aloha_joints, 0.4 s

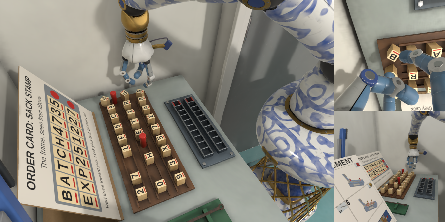R joints 6 52 -55 89 45 63 -121, 452 -337 81, 0 -1 -100, 65 76 -1, 36, tips 0 29 102, 22 12 147, -22 12 147. Torso joints 550. Base. Camera 627 233 568, -29 -62 -73, -91 42 1
[0.100, 0.899, -0.958, 1.559, 0.791, 1.102, -2.116, 0.26, 0.000, 0.029, 0.102, 0.022, 0.012, 0.147, -0.022, 0.012, 0.147, 0.550, 0.000, 0.000, 0.000]

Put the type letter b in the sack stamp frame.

[0.113, 0.952, -0.936, 1.571, 0.841, 1.058, -2.130, 0.25, 0.000, 0.028, 0.102, 0.022, 0.013, 0.147, -0.022, 0.013, 0.147, 0.550, 0.000, 0.000, 0.000]
